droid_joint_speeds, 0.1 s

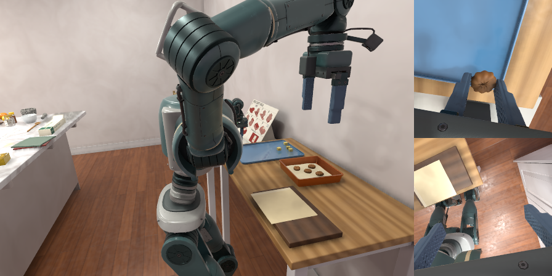R joints 6 135 28 106 -35 102 -148, 294 -295 432, 0 0 -100, 0 -100 0, 110. L joints 104 112 -109 110 -97 86 -84, 256 547 71, 0 1 -100, -99 -11 0, 33. Torso joints 438. Base. Camera 32 -795 563, 3 94 -33, 100 -5 -5

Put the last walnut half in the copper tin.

[0.00, -0.01, 0.00, -0.01, -0.01, 0.00, -0.01, 0.00, -0.05, -0.38, 0.12, 0.36, 0.15, 0.10, 0.70, 0.71, -0.001, 0.000, 0.000, 0.00]
